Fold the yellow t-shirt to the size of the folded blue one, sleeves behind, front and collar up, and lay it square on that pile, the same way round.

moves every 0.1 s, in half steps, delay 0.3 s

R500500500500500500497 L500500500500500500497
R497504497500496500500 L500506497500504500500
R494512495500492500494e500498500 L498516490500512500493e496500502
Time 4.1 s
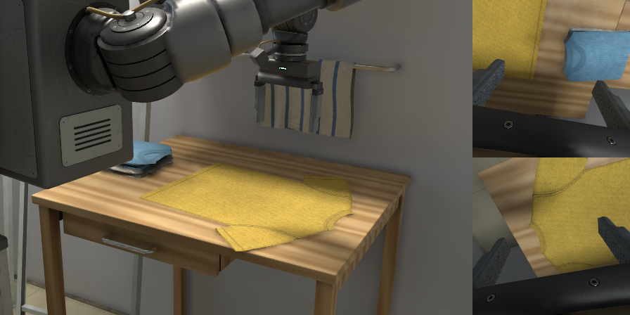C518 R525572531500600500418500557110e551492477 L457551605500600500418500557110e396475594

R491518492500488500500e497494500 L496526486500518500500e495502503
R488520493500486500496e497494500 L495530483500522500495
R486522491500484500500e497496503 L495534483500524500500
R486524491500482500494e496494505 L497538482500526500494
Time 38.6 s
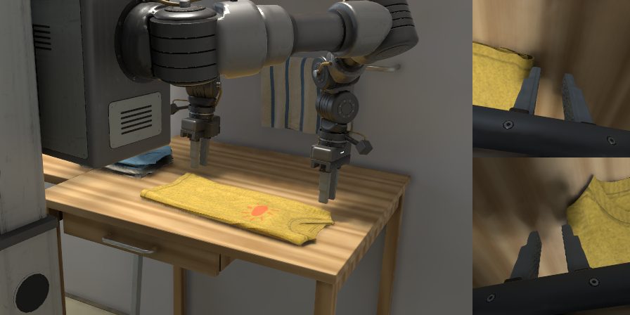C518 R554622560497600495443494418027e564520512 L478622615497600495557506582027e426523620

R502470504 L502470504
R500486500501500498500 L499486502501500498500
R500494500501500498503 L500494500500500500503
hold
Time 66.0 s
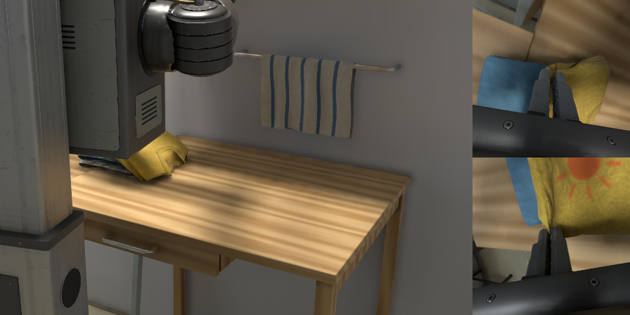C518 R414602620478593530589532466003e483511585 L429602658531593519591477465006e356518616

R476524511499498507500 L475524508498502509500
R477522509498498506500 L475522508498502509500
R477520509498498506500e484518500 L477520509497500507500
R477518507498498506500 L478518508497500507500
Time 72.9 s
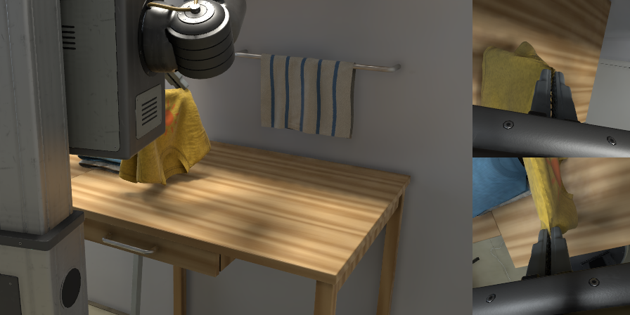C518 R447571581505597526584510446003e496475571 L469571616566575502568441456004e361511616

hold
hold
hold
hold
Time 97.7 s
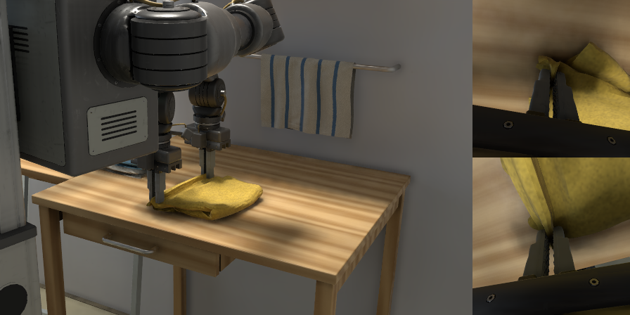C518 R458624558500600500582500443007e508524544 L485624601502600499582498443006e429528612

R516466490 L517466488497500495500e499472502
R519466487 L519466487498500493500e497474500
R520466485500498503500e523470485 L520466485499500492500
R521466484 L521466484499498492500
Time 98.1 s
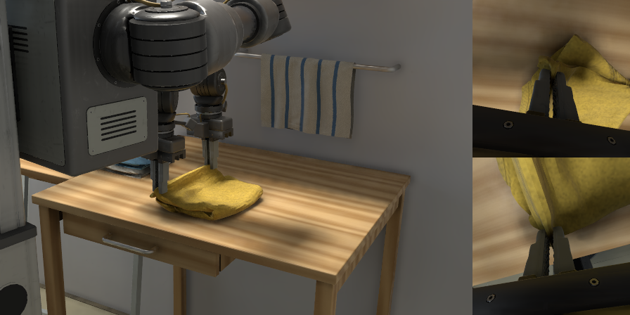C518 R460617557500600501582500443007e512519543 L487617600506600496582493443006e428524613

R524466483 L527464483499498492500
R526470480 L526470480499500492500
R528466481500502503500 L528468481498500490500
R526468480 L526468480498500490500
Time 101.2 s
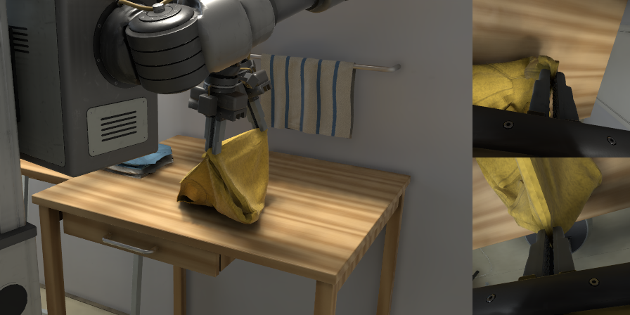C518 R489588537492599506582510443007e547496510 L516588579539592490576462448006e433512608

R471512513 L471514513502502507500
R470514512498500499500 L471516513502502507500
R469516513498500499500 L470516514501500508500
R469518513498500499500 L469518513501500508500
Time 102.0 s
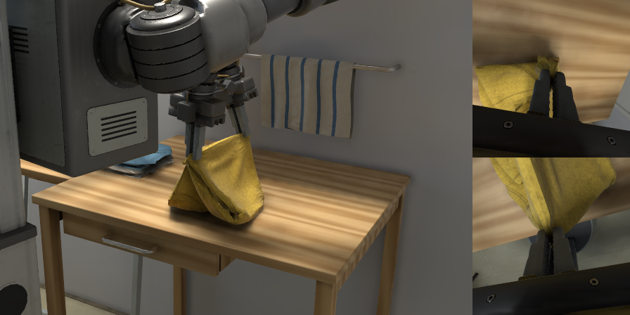C518 R478593541494600504582508443007e536500524 L505593584530595491579470446006e429513611

R466528513 L467530515501500511500
R467530515498500499500 L466532516501500511500
R467530515 L466532516501502508500
R467534515500500497500e459522528 L466534516502502510495
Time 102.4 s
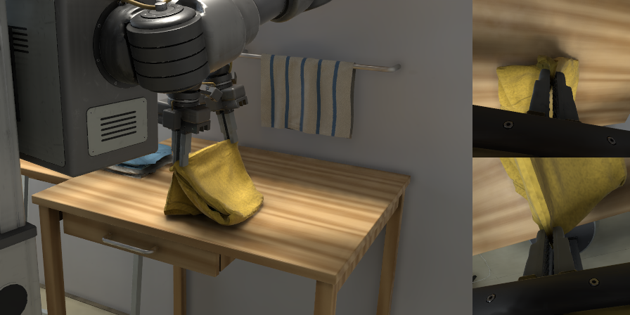C518 R471598545496600503582505443007e528504531 L498598587523597492580477445006e427515613

R467534515500500497500 L467536515502500510500
R469534513 L470536512501500511500
R471534513498500499500 L473534511502500510500
R474536513 L476532511502502510500
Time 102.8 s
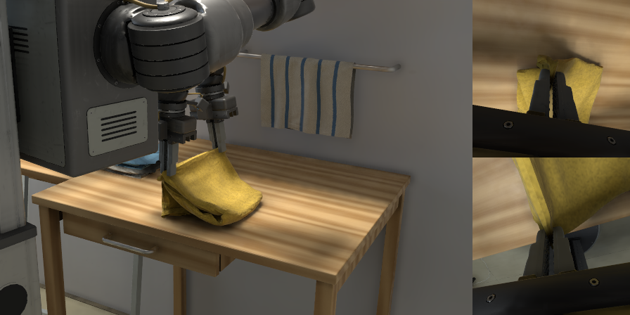C518 R464605548497600502582504443007e520509537 L491605591516598493581483444006e425518615

R476534511 L476528511504500508500e502506501
R476534511501500498500 L477528509505500507500
R477532509500500497500 L481526508505500507500
R480532509 L479526506505500507500
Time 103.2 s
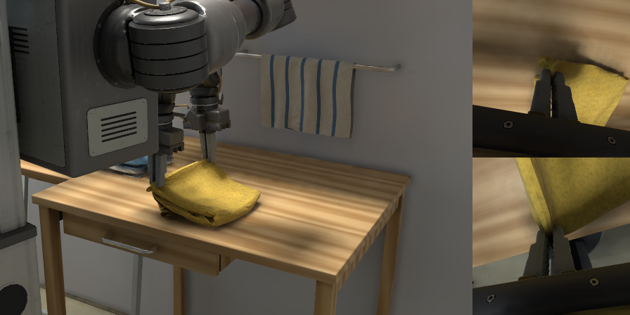C518 R458613551498600501582502443007e512516542 L485612593509599494582489443004e425522615

R484528510 L484522507503500505500
R484530507 L485520506503500505500
R487526507 L486518504503500505500
R488524506498500499500 L489516504503500505500
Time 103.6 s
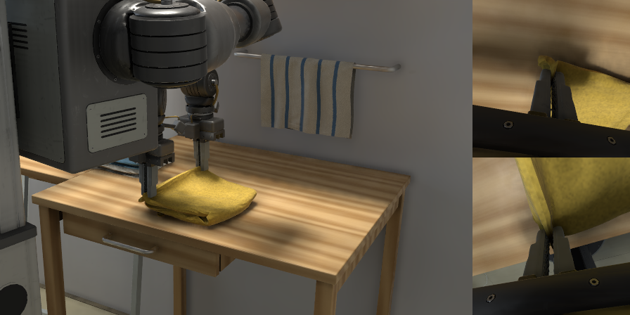C518 R453619553500600500582501443007e506521545 L481618595504600497582495443004e425524615

R492514504 L493510502
L497502500
hold
R498500499502500501500
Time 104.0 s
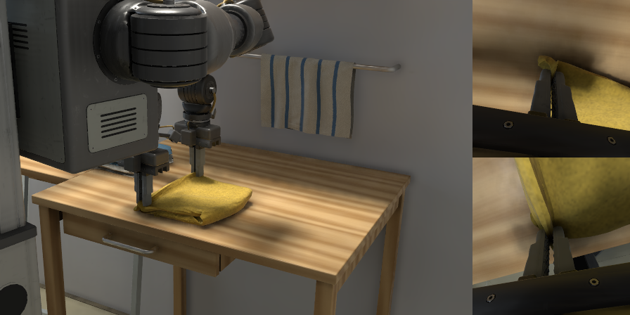C518 R450625555500600500582500443007e502526546 L478622596500600499582499443004e426526614

hold
R500502500
hold
hold
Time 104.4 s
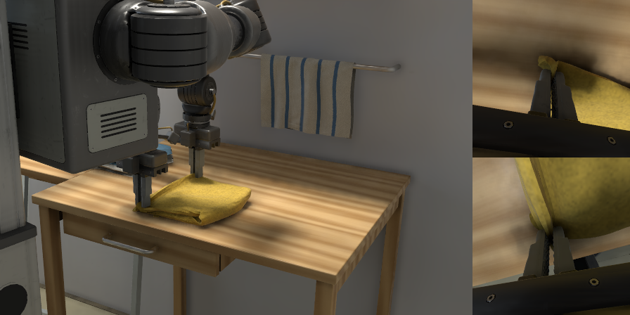C518 R450626555500600500582500443007e502527546 L478623596500600500582500443004e426526614

R500500500500500500505
hold
R498500499500500500511
hold
R500498497500500500509
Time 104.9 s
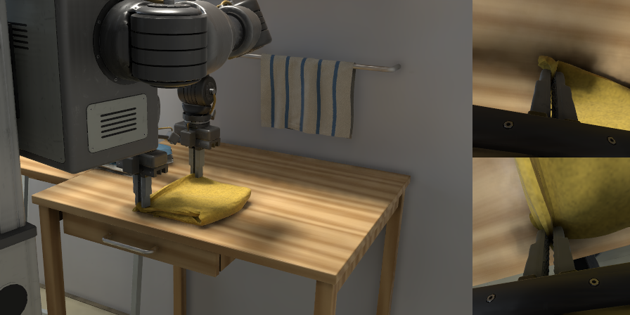C518 R450626555500600500582500443007e502527546 L478623596500600500582500443004e426526614

hold
hold
R500498500
hold
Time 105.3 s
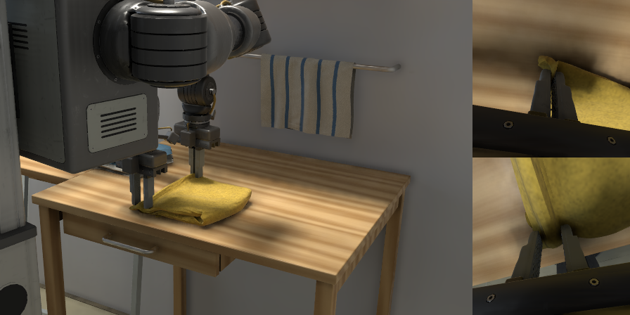C518 R450626555500600500582500443027e502527546 L478623596500600500582500443004e426526614

hold
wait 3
R498496499
R498492496500500500503
R498490496
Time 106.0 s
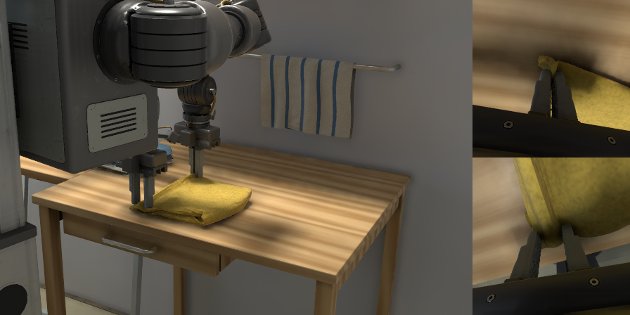C518 R450625555500600500582500443027e502526546 L478623596500600500582500443004e426526614

R498492496
R495496493
R494500492
R494502492
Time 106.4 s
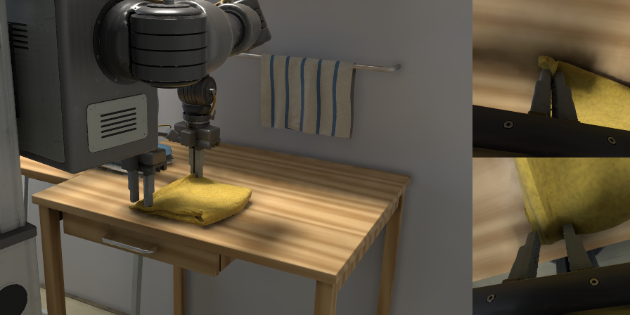C518 R449624554500600500582500443030e502525546 L478623596500600500582500443004e426526614

R495502491
R495506493
R497510497
R500510500
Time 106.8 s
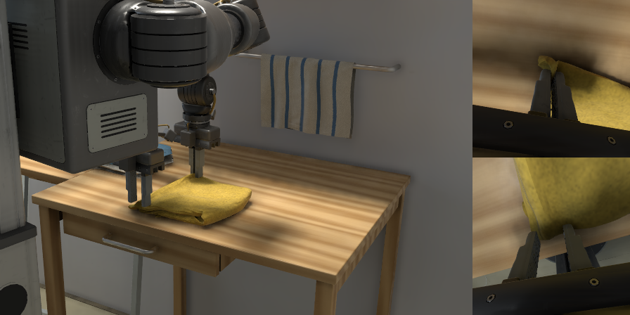C518 R448624553500600500582500443030e501525547 L478623596500600500582500443004e426526614

R500510500
hold
hold
hold
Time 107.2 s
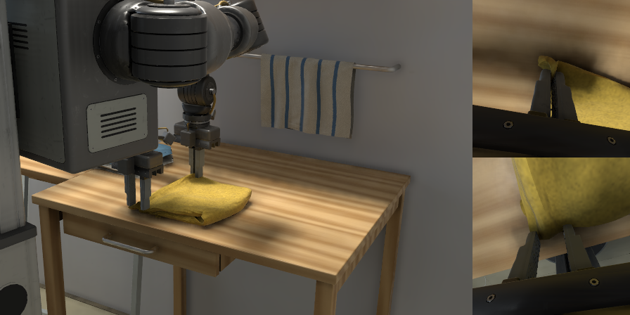C518 R448626552500600500582500443030e500527547 L478623596500600500582500443004e426526614

R501500498500500500494
hold
hold
hold
hold
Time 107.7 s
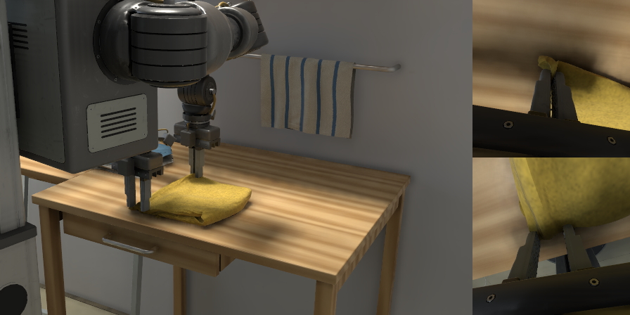C518 R448626552500600500582500443030e500527547 L478623596500600500582500443004e426526614

hold
R500500500500500500495
hold
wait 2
R500500500500500500495
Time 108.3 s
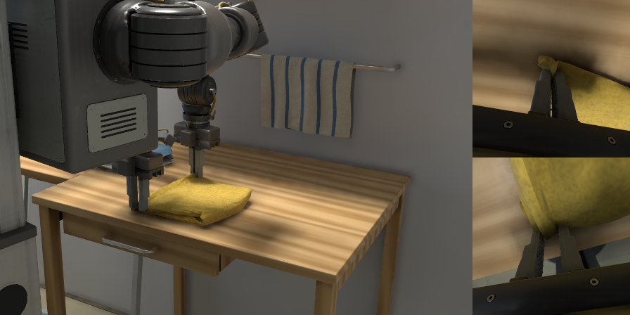C518 R448626552500600500582500443020e501527547 L478623596500600500582500443004e426526614

hold
hold
hold
R500500500500500500495
hold
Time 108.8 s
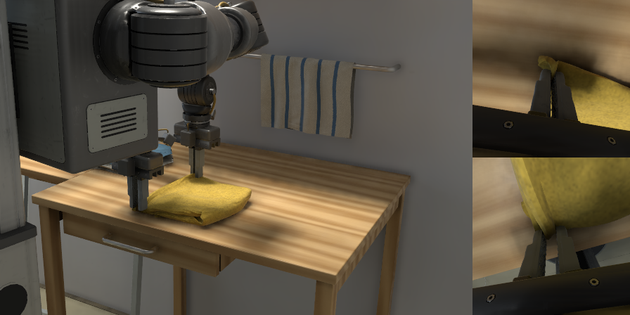C518 R448626552500600500582500443015e501527547 L478623596500600500582500443004e426526614

hold
hold
R498500499500500500497
hold
hold
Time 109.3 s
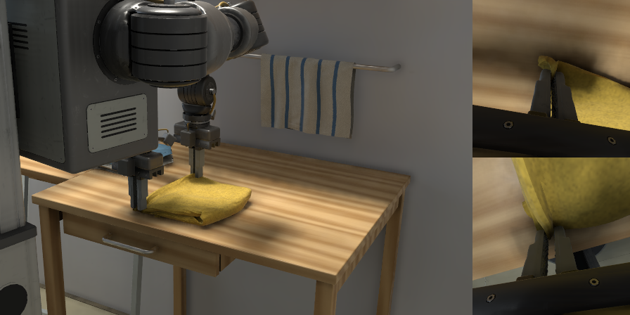C518 R448626552500600500582500443010e501527547 L478623596500600500582500443004e426526614

hold
R500502500
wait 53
R503492500 L500496500
R506482499 L501490498500500497500
R507474498 L505484497498500496500
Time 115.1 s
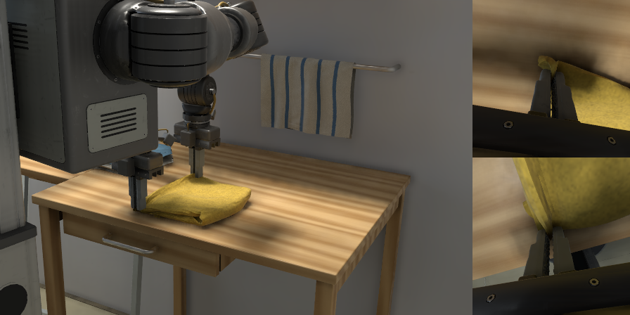C518 R448626552501600500582500443007e500527547 L478623596500600500582500443004e426526614

R508472496 L507482495
R511470496 L507480495497500497500
R515468494 L511478493498500496500
R518466494 L512474492497500495500
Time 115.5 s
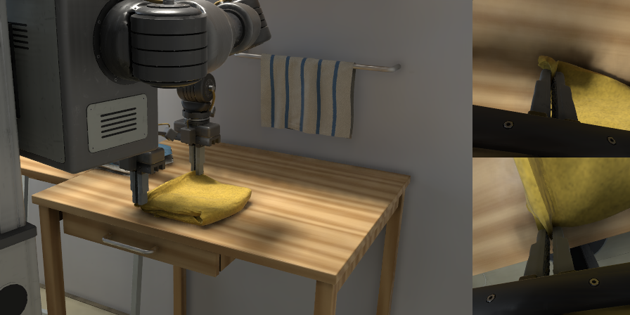C518 R449622552500600500582500443006e502525546 L478620596502600499582498443004e425525615

R518468491 L513472490498500493500
R519468490500500503500 L516472490498500493500
R520470488 L520472488498500493500
R522474489 L521474486498500493500
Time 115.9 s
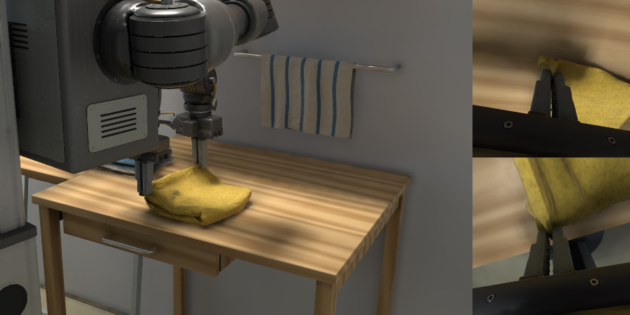C518 R452615550500600500582500443006e505520545 L480615595505600497582494443004e424523615

R522476489 L521476486498500493500
R519480490502500501500 L519478490499500494500
R516484490 L516480490499500494500
R511490493 L511488493
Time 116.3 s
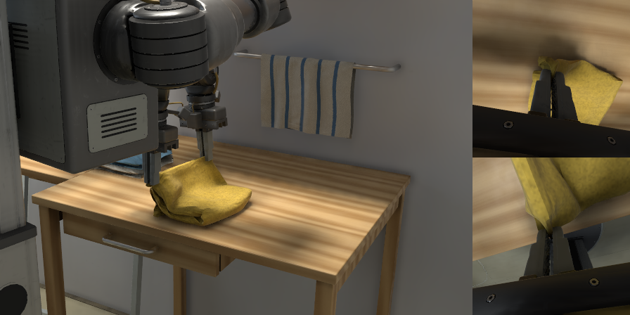C518 R457609548499600500582501443006e511515543 L484610592510599496582489444004e424520616

hold
hold
hold
hold
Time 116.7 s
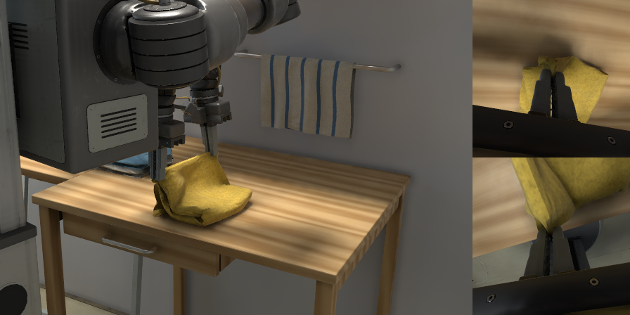C518 R460606546498600501582502443006e515512541 L487606590513599495581486444004e425518615

hold
hold
hold
hold
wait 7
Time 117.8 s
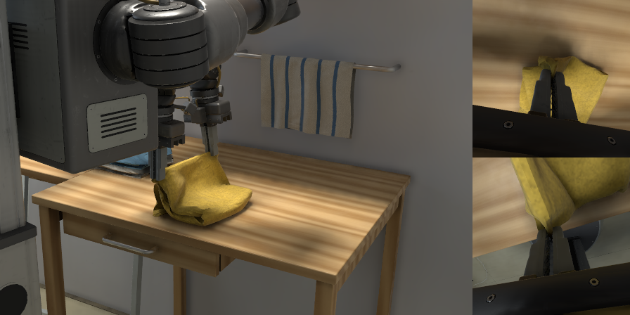C518 R459606546498600501582502443006e515512541 L487606590513599495581486444004e425518615

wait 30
R508490496 L509490495500500497500
R518482491 L519480490498500496500
R525478485502500501500e528472481 L524476486498500493500
R527476483e532470480 L527476483498500493500
R530474483500500503500 L528476481498500493500
R530474483 L531474481496500492500
R534476481502500501500 L534474481496500492500
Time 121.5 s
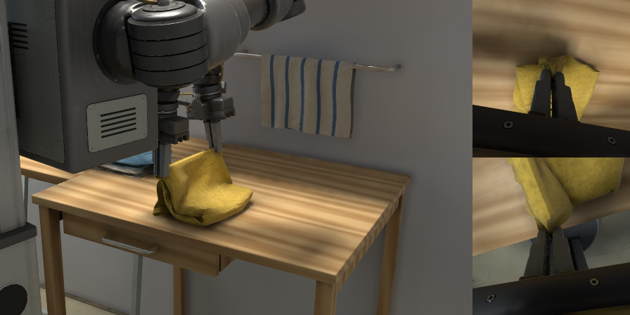C518 R462603545498600502582503443006e518509538 L490603589516599494581483444004e425517614

R534476481502500501500 L534476481496500492500
R536476481502500501500 L535478479498498490500
R538478479502500504500 L538478479496498489500
R537480476502500504500 L538478479496498489500
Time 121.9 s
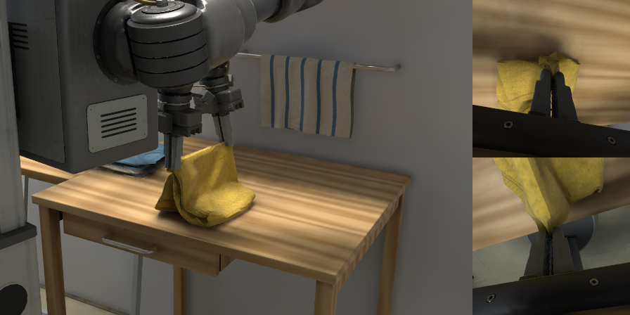C518 R469598541497600502582504443006e526504533 L497598585521597492580478444004e428515613

R539482478502500504500 L539480478494500488500
R538484479 L536484478496500486500
R535484479503500503500 L535486479497498487500
R534486481503500503500 L535486479496498489500e514498489
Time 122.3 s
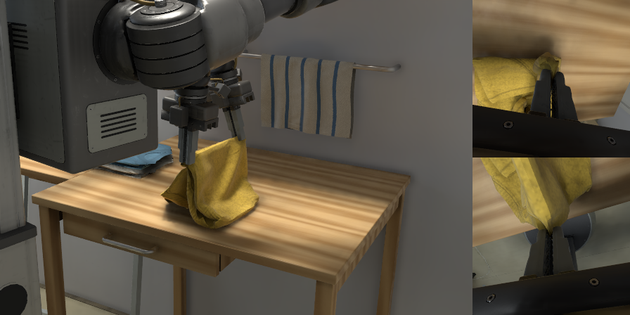C518 R477593537494600504582507443006e536500525 L505593581528595490579471446004e430514611

R534488481502500504500 L534486481496500489500
R531490481 L531488481498500490500
R527492483500500503500 L527492483496498492500
R516494490502500501500 L516494490
